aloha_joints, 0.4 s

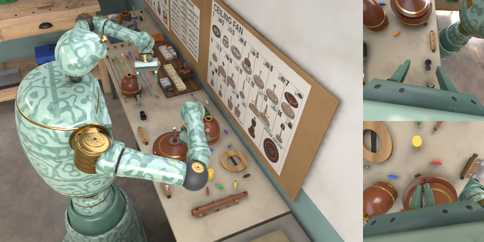R joints 80 31 -83 106 112 -113 -10, 449 -108 104, 0 -1 -100, -86 -52 1, 8. L joints 121 75 -123 117 142 -80 129, 379 277 177, -13 -48 -87, -97 26 0, 66. Torso joints 312. Base. Camera 104 -901 1103, 25 67 -70, 93 -36 -1
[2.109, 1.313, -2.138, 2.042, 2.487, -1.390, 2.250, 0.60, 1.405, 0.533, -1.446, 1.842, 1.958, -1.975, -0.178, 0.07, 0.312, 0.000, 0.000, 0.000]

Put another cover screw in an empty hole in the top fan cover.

[2.109, 1.314, -2.138, 2.042, 2.487, -1.391, 2.250, 0.60, 1.353, 0.548, -1.440, 1.820, 1.904, -1.946, -0.240, 0.00, 0.312, 0.000, 0.000, 0.000]
